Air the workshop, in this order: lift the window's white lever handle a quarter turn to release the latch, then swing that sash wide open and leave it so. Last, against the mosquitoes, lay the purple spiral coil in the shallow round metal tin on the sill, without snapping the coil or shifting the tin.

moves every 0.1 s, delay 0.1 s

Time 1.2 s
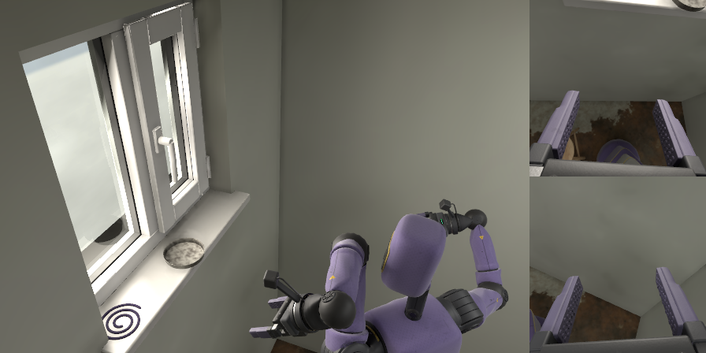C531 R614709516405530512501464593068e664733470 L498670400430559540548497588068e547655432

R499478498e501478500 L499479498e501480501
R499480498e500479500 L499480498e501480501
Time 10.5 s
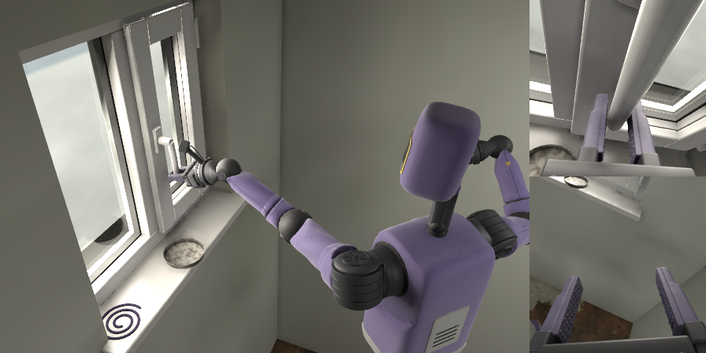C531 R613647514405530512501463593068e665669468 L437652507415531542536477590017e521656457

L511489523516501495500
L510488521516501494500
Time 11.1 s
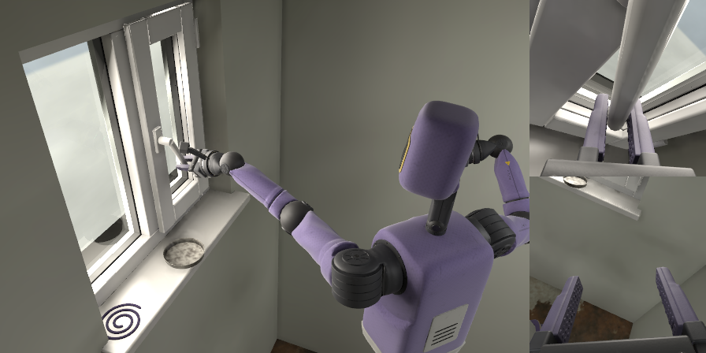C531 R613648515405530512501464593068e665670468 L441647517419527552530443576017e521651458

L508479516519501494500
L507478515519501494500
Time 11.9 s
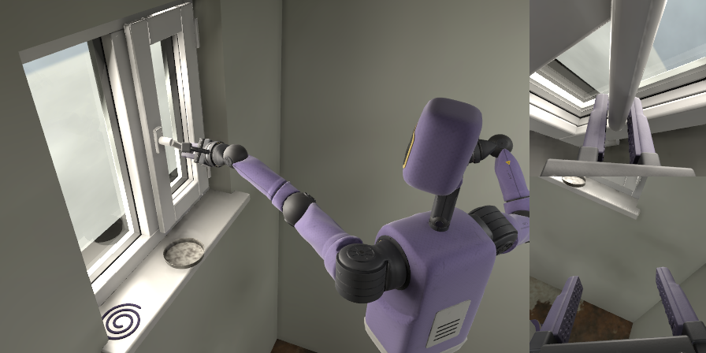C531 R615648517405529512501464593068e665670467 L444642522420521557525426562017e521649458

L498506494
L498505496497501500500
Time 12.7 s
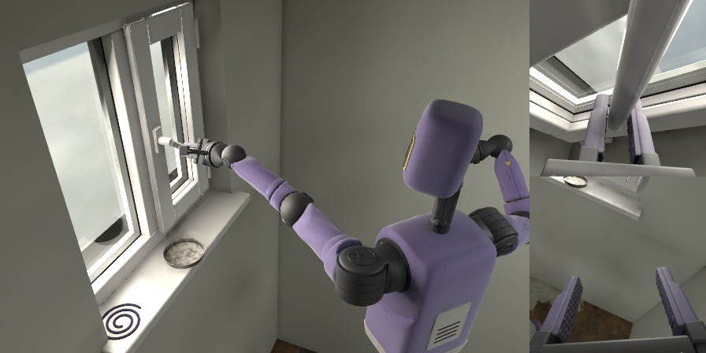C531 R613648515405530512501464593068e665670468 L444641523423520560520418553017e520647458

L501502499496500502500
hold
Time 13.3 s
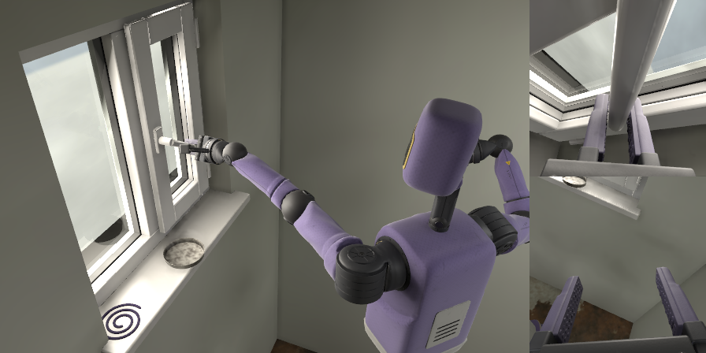C531 R614648516405529512501464593068e665670468 L444640524422519560521417552017e520647458

L500502500499501501500
L501498502503501499500
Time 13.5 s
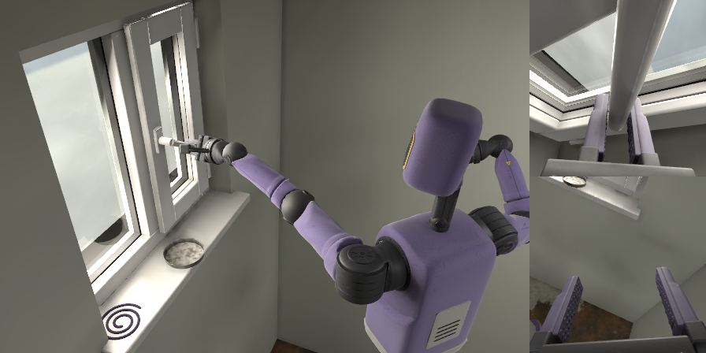C531 R614648516405529512501464593068e665670468 L444640524422519560521417552017e520646458

L502494504508501497500
R500499500 L502490505511501495500
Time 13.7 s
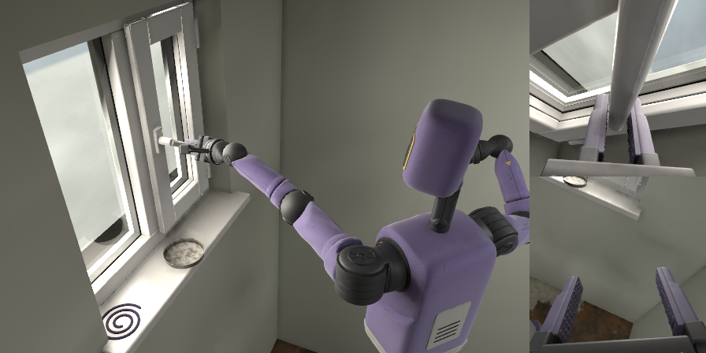C531 R614648515405529512501464593068e665670468 L444640524423518561520416551017e520646458

L503485506514501495500
L504483506515501495500
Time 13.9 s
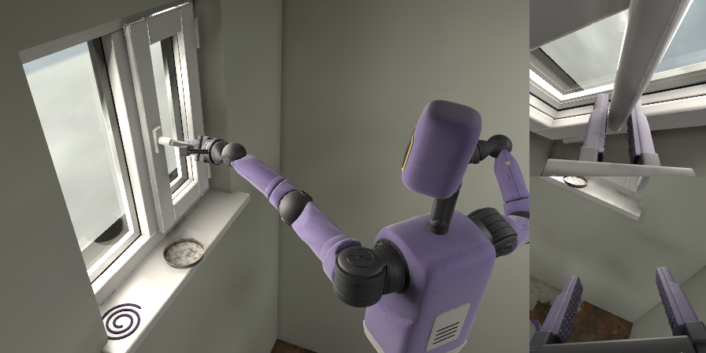C531 R613648515405530512501463593068e665670468 L444639524423517562517412545017e519645458

L503482506515500495500
L503482505515500495500
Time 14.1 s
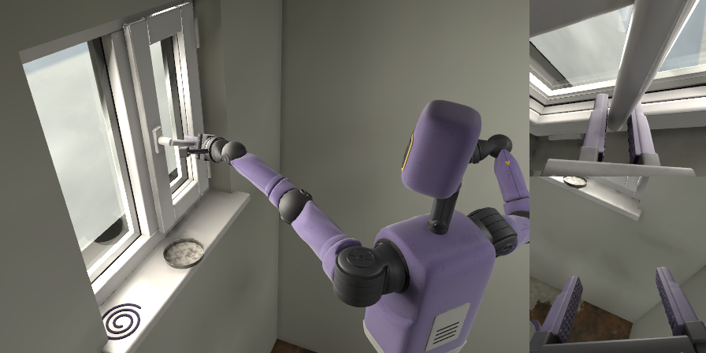C531 R613648516405530512501464593068e665670468 L445636526424514563513408537017e519644457

L503482503515501496500
L502481503515501496500
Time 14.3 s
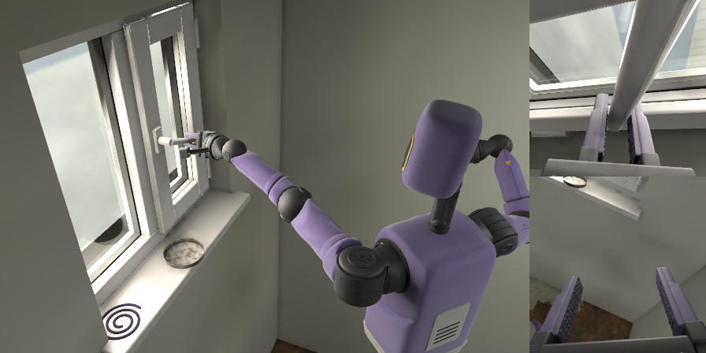C531 R613648516405530512501464593068e665670468 L445634526424512564510405528017e519643458

L502481502516500495500
L501481501515500495500
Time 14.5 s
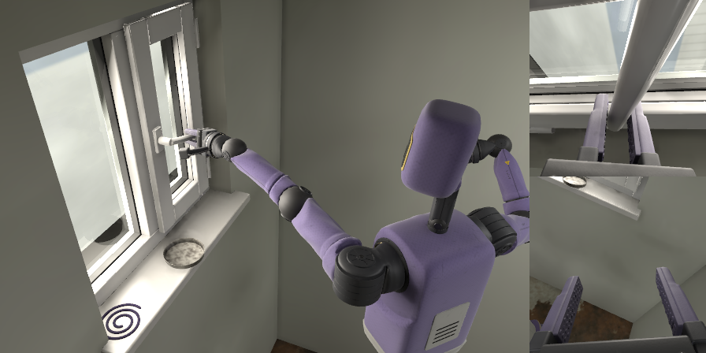C531 R613648516405530512501464593068e665670468 L446631527425508565506402520017e519642457

L501482500515500496500
L501484499513500497500
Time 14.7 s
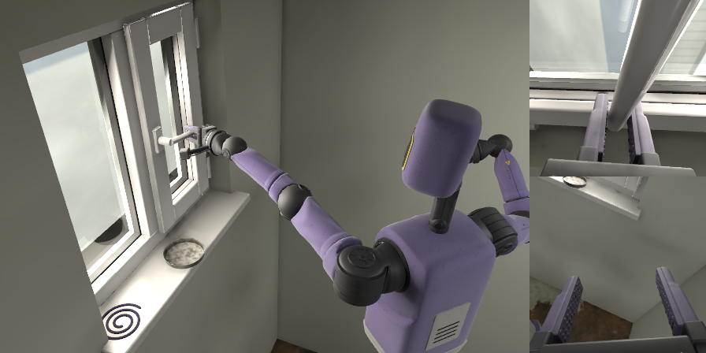C531 R614648516405530512501464593068e665670468 L446629528425505566503401511017e518641457

L500486498510500497500
L500489498508500498500
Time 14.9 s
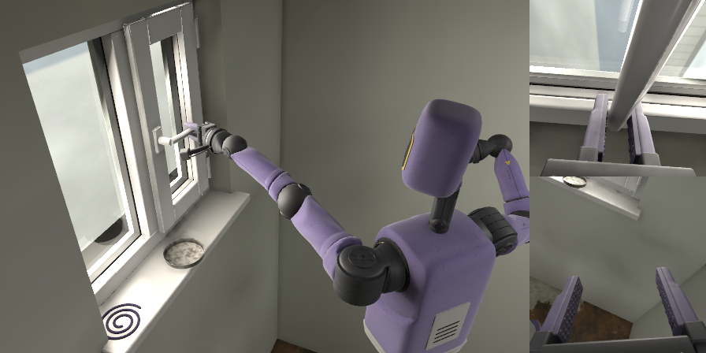C531 R613648516405530512501464593068e665670468 L446627528425503566500400505017e518640457

hold
hold
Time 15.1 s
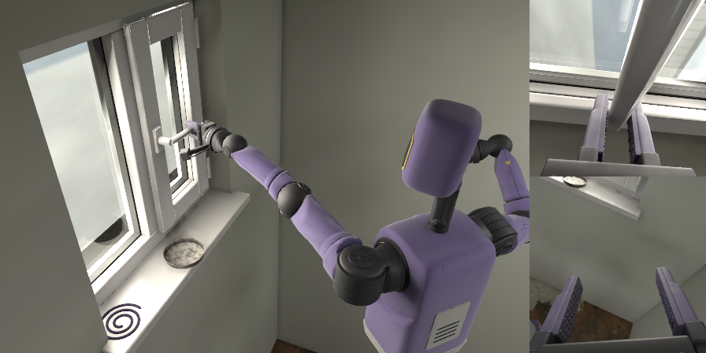C531 R614648516405529512501464593068e665670468 L446627528425503566499400503017e518640457

L500491497
L500489497
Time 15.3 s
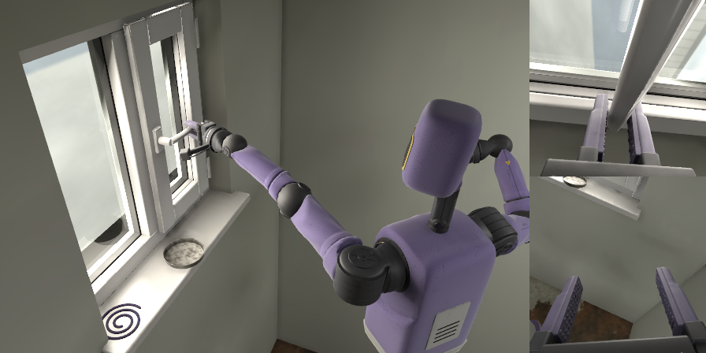C531 R614648516405530512501464593068e665670468 L446627528425503566499400503017e518640457

L500488497
L500488496503500501500
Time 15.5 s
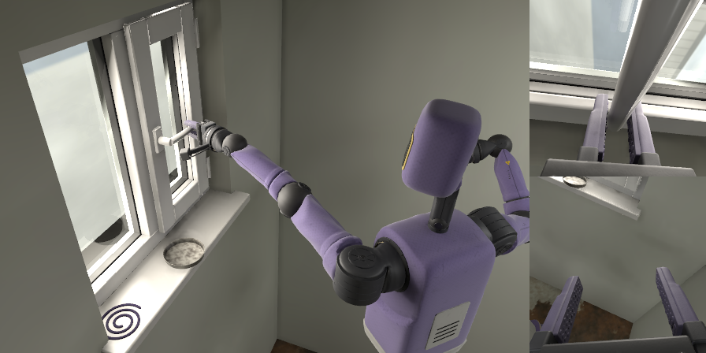C531 R614648516405530512501464593068e665670468 L446626528425503566498400502017e518639456

hold
hold
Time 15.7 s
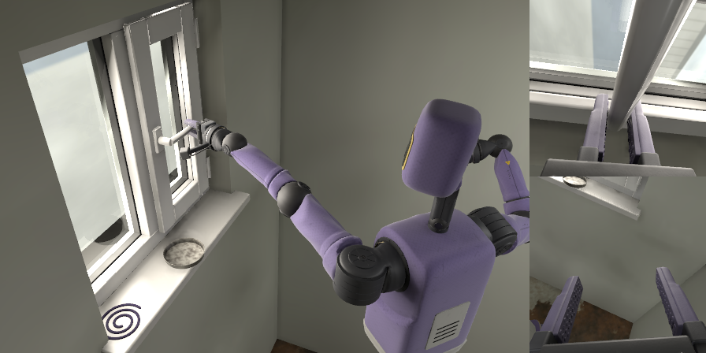C531 R614648516405530512501464593068e665670468 L446626528425503566498400502017e518639457

hold
L499493496502500502527
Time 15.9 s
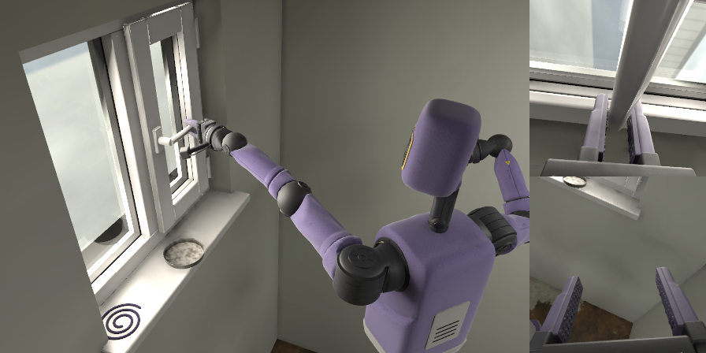C531 R614648516405530512501464593068e665670468 L446626528425503566498400502017e518639457

L498495493500500502500
L493496483500498502500
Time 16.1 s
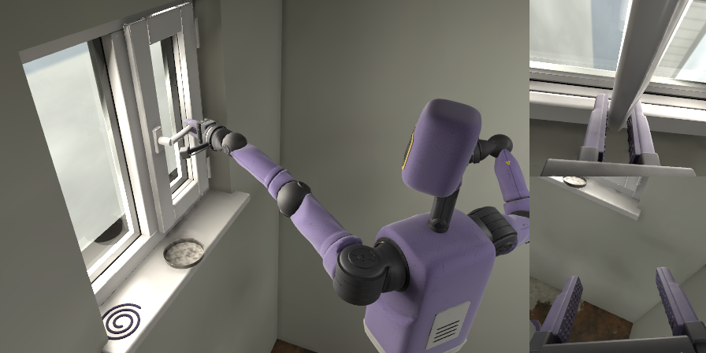C531 R614648516405529512501464593068e665670468 L446625528425502566499400503026e518639457

L488499470501497501500
L484499459501497500500
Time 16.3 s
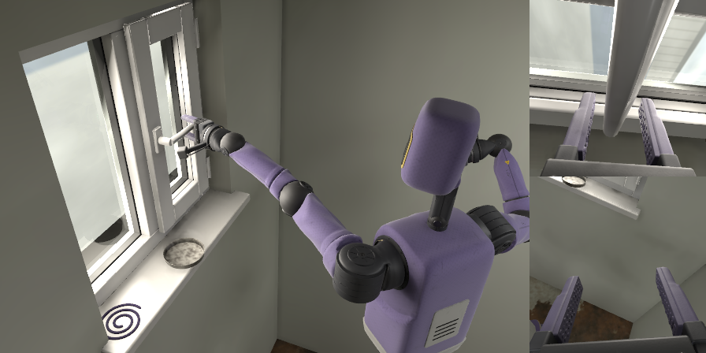C531 R614648517405530512501464593068e665670467 L443625524424502565500400502044e521642458

L482499453501496500500
L484500456
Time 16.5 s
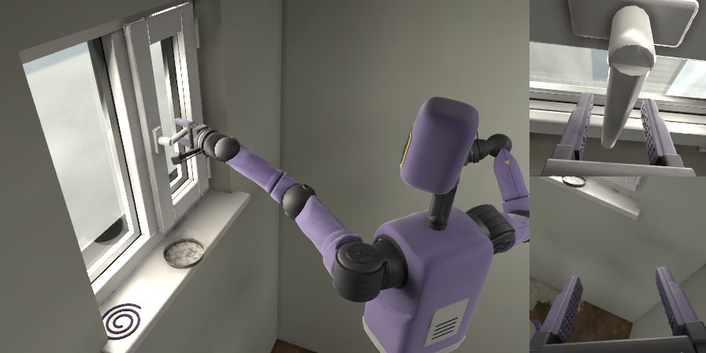C531 R614648516405530512501464593068e666670467 L439624514422501563500400502044e522645459

L486501465500497500500
L491501481
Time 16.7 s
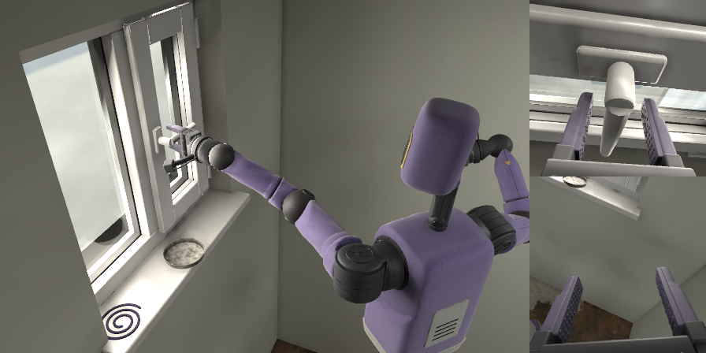C531 R614648516405529512501464593068e666670467 L436624506421501562500400502044e521648458

L497501493
hold
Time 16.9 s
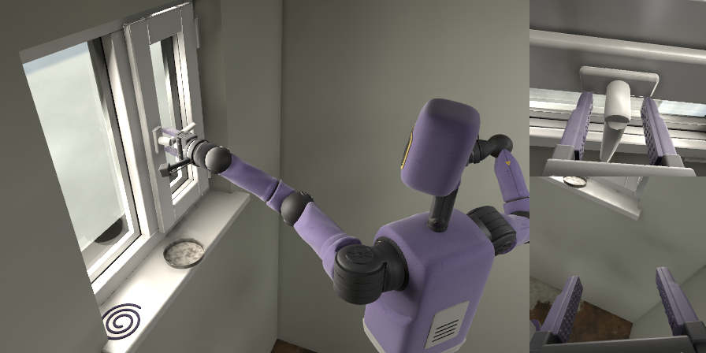C531 R614648516405530512501464593068e665670467 L435624505421501561500400502044e521648458

hold
hold
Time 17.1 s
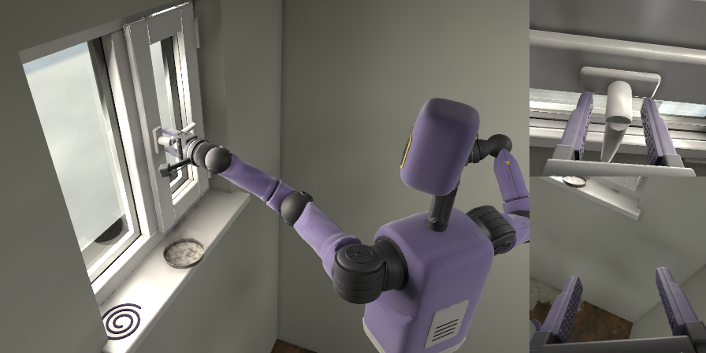C531 R614648517405530512501464593068e666670467 L435625506421501561500400502044e521648458

L500499496
L499499496500500500460
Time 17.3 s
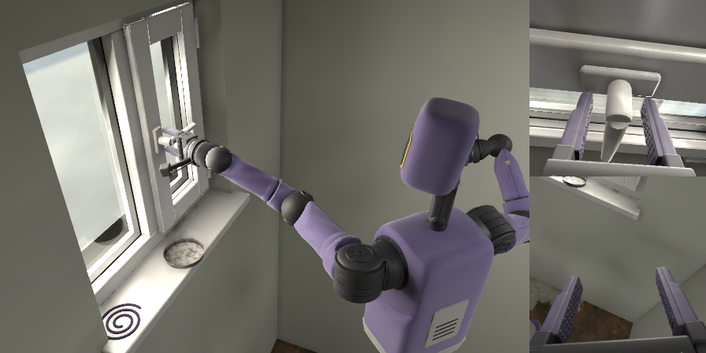C531 R614648516405529512501464593068e666670467 L436624506421501561500400502044e521648458

L499500496500500500460
L500500497500500500460
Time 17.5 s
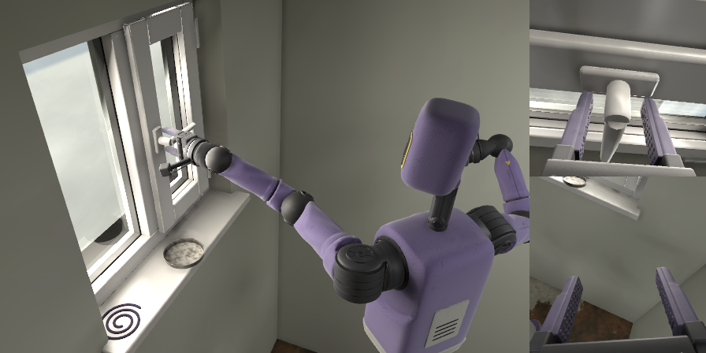C531 R614648516405529512501464593068e666670467 L435624505421501561500400502040e521648458

L500500498500500500460
hold
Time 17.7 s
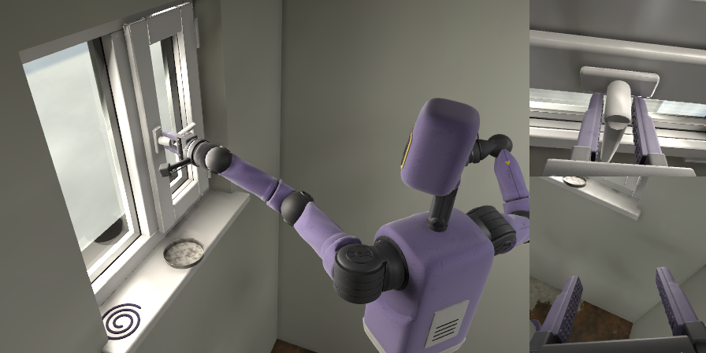C531 R614648516405530512501464593068e666670467 L435625505421501561500400502021e521648458

hold
L501499497501498500500
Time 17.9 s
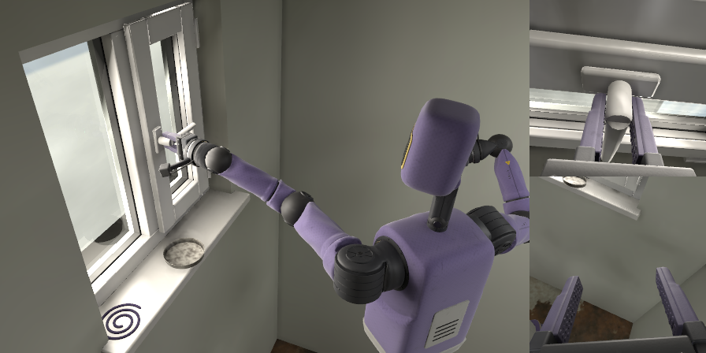C531 R614648516405530512501464593068e666670467 L435625505421501561500400502021e521648458

L503498495502496500500
L511497494502494500500
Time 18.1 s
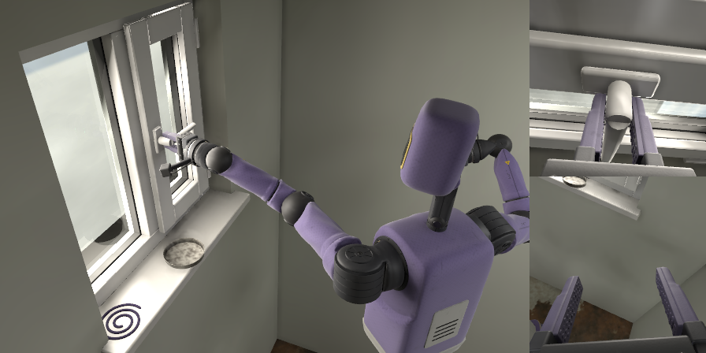C531 R613648516405530512501464593068e666670467 L436625505420501559500400502021e522648459

L522497491502491500500
L531497491502491500500
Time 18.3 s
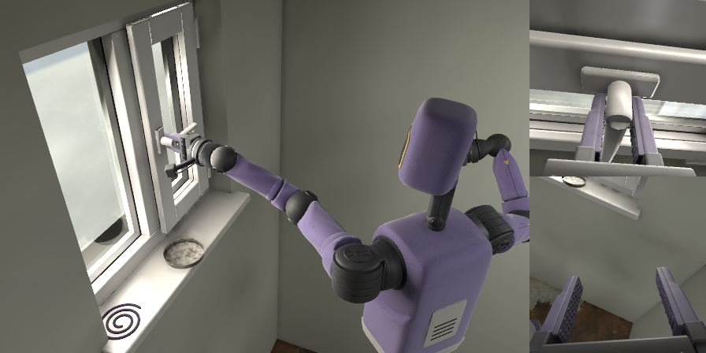C531 R613648517405530512501464593068e666670467 L439625504415500553500400501021e528649461

L536497494501495500500e527510506
L537497497e521516502
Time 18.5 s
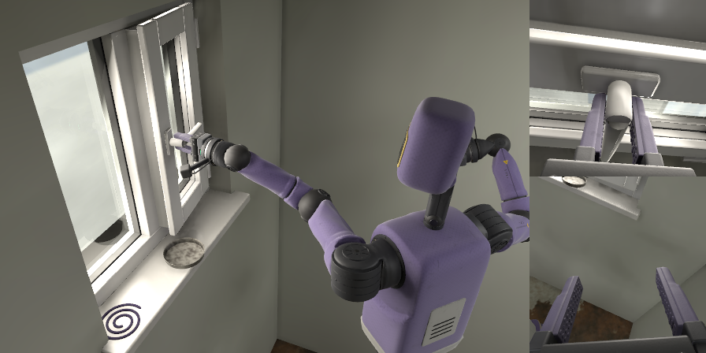C531 R613648517405530512501464593068e666670467 L447625503413500549500400500021e536651463

L536497500500500500500e518513501
L536497503e516512500
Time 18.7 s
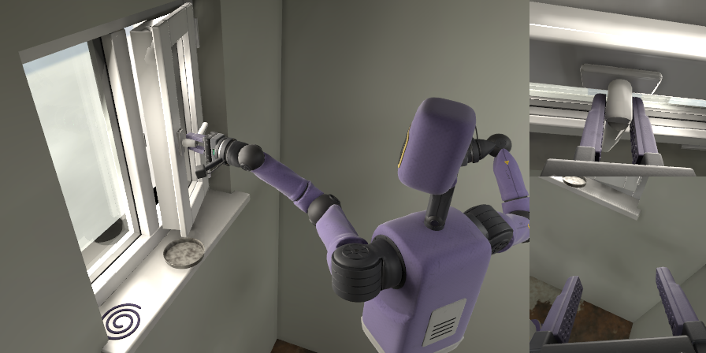C531 R613648516405530512501464593068e666670467 L454624503412500548500400500021e541655463

L536497506500500500500e510515498
L536497509e504518496
